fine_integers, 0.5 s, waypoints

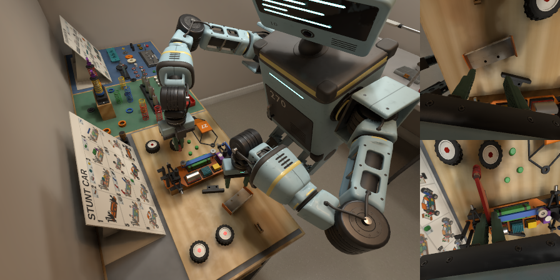R 539 -67 146, 0 0 -100, -100 1 0, 7. L 411 136 86, 0 0 -100, 93 -36 0, 55. Base. Camera 708 437 742, -35 -59 -73, -88 47 4
53904,-6684,14612,22136,-22253,-64,730,41086,13597,8552,-25857,-17835,76,5477,0,0,0

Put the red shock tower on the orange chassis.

59390,2730,15959,22139,-22219,49,0,41611,14935,6223,-26167,-17383,-61,5477,8,10,0
